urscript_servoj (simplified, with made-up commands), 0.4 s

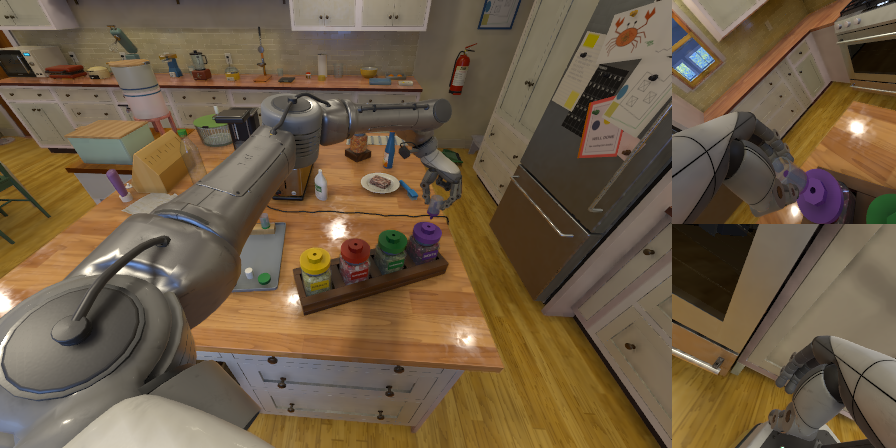R joints 0 16 -74 20 -129 43 2, -20 -319 472, 0 0 -100, -93 -37 0, 30, tips 15 28 134, 25 74 135, 6 74 135, -11 74 131. L joints 87 44 -82 59 128 -61 -55, 782 164 1172, 0 0 -100, -21 98 0, 24, tips 15 -30 134, 26 -70 135, 6 -70 135, -11 -46 60. Torso joints 894. Base. Head 35 40. Camera 125 48 1603, 62 44 -65, 57 -82 0
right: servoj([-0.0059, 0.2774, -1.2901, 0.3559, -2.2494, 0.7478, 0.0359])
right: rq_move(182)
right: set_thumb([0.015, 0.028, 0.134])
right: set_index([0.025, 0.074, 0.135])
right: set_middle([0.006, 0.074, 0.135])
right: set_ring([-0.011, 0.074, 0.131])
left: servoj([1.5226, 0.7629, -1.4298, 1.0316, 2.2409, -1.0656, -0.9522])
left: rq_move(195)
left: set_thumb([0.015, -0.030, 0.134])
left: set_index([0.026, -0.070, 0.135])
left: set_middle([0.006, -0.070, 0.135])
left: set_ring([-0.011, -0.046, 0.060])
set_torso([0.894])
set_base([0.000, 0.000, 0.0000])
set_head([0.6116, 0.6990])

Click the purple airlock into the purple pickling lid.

left: servoj([1.5085, 0.7595, -1.4288, 1.0383, 2.2299, -1.0539, -0.9611])
left: rq_move(232)
left: set_thumb([0.019, -0.062, 0.121])
left: set_index([0.023, -0.051, 0.128])
left: set_middle([0.006, -0.054, 0.128])
left: set_ring([-0.011, -0.045, 0.061])
set_base([0.000, 0.000, -0.0001])
